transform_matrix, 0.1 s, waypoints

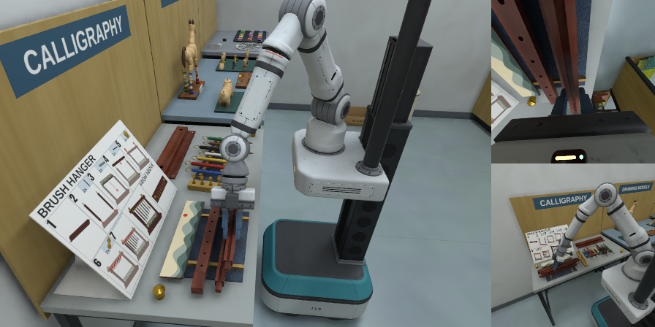R 356 490 86, -1 48 -88, -100 -2 0, 21. Base. Camera 286 1047 687, 6 -83 -56, -100 -8 2
matrix: 0.016 -1.000 -0.012 0.356 -0.875 -0.020 0.483 0.490 -0.484 0.003 -0.875 0.086; gripper: 0.021
base: 0.000 0.000 0.000

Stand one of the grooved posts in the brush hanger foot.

matrix: 0.009 -1.000 -0.005 0.410 -0.870 -0.010 0.494 0.427 -0.494 -0.001 -0.870 0.088; gripper: 0.000
base: 0.000 0.000 -0.001
